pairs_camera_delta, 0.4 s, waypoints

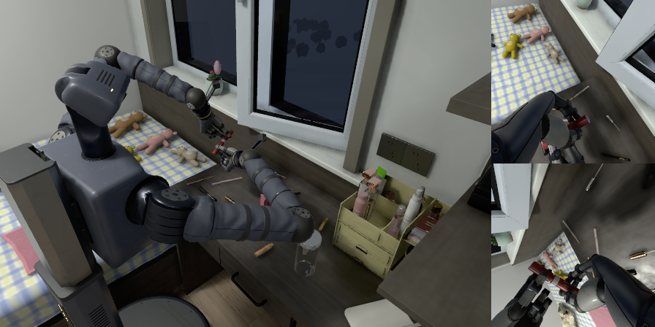R -102 -54 1277, -78 -42 47, 23 49 84, 12, tips 15 31 124, 24 58 126, 7 58 125, -10 43 56, -22 42 51. L -75 -111 1294, 69 64 34, 44 0 -90, 12, tips 15 -31 125, 24 -58 125, 7 -59 125, -10 -43 56, -22 -42 51. Base. Camera 880, 0 -82 -57

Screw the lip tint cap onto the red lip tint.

R: position x=+0 y=+0 z=-1 grip=-12 thumb thumb_x=+3 thumb_y=+17 thumb_z=-5 index index_x=-2 index_y=-8 index_z=-3 middle middle_x=-1 middle_y=-7 middle_z=-3 ring ring_x=+0 ring_y=+0 ring_z=+0 little little_x=+1 little_y=-1 little_z=+1 | L: position x=+0 y=+4 z=-2 rotation rx=+10.4 ry=-14.3 rz=+5.4 grip=-12 thumb thumb_x=+2 thumb_y=-17 thumb_z=-5 index index_x=-2 index_y=+9 index_z=-3 middle middle_x=-1 middle_y=+8 middle_z=-3 ring ring_x=+0 ring_y=+1 ring_z=+1 little little_x=+1 little_y=+1 little_z=+1 | base forward=+0 left=+0 turn_left=+0.0
